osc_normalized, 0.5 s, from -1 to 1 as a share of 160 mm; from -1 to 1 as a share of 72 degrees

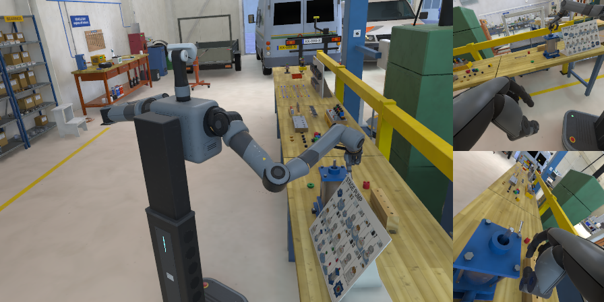R 444 -590 259, 7 1 -100, 97 22 7, 8, tips 18 29 107, 25 62 108, 6 44 75, -13 40 66. L 334 382 283, -33 -27 -91, -65 76 0, 15, tips 17 -24 124, 25 -69 125, 6 -44 75, -13 -40 67. Base. Camera -907 -1045 933, 70 60 -38, 63 -77 -7

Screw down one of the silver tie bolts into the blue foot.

[-0.009, 0.032, -0.113, 0.009, -0.004, 0.000, 0.80, -0.006, -0.013, 0.006, -0.001, 0.034, 0.007, 0.000, -0.001, 0.008, 0.000, 0.000, 0.000, 0.000, 0.000, 0.000, 0.000, 0.000, 0.000, 0.67, 0.000, 0.000, 0.000, 0.000, 0.000, 0.000, 0.000, 0.000, 0.000, 0.000, 0.000, 0.000, 0.000, 0.000, 0.000]
